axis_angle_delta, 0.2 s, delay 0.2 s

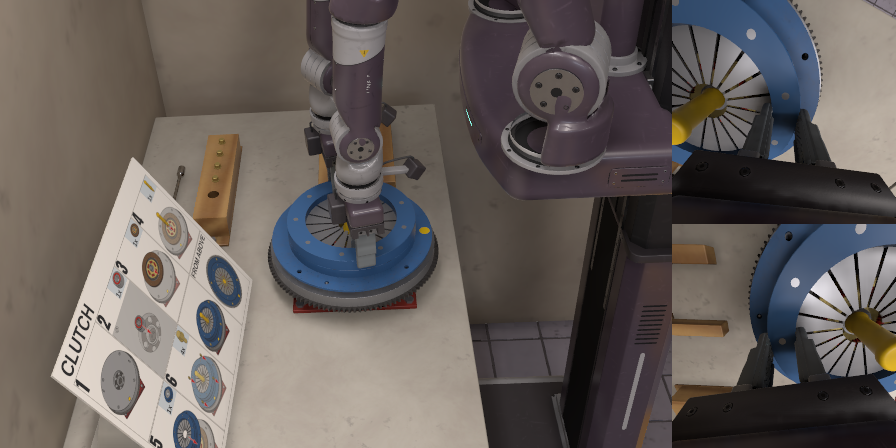R 349 -69 120, -2 -4 -100, -21 98 -3, 28. L 311 103 119, -1 -4 -100, -21 98 -3, 28. Base. Camera 298 1097 1023, 4 -76 -65, -100 0 -6

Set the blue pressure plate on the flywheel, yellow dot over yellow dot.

right position: 0.1 -0.2 -0.4; rotation: -0.83 -0.54 -0.15 0.6; gripper: 0.0
left position: -0.1 0.0 -0.3; rotation: -0.50 0.14 0.85 0.5; gripper: 1.8
base: 0.0 0.0 0.0
